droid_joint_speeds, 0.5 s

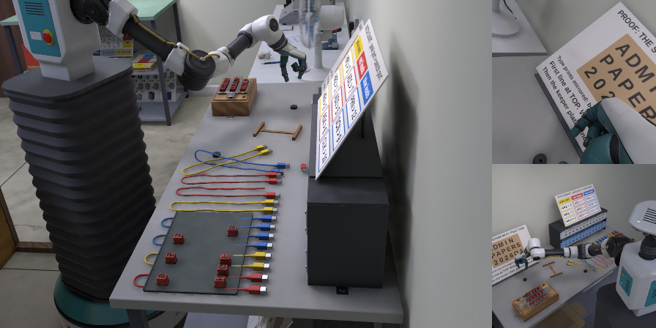R joints 12 51 89 28 -71 38, 473 -577 962, 0 0 -100, 80 -60 0, 21, tips 15 22 125, 16 72 126, 6 43 74, -10 40 66, -21 39 60. Torso joints 403. Base. Camera -1095 -1349 1570, 74 47 -48, 51 -86 -7

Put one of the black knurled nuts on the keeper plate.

[-0.02, -0.29, -0.37, -0.23, 0.36, -0.13, 0.78, 0.000, 0.000, 0.000, 0.000, 0.000, 0.000, 0.000, 0.000, 0.000, 0.000, 0.000, 0.000, 0.000, 0.000, 0.000, 0.000, 0.000, 0.000, 0.000]
